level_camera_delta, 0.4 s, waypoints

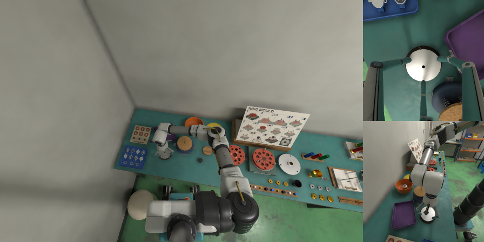R -138 1195 378, 1 100 0, 74 -1 68, 84, tips 0 -45 199, 43 24 199, -43 25 200. Base. Camera 1226, 0 88 48, 100 0 0

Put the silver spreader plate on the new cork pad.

R509427504500508500485t500528495i463479491m538479491 B500500500
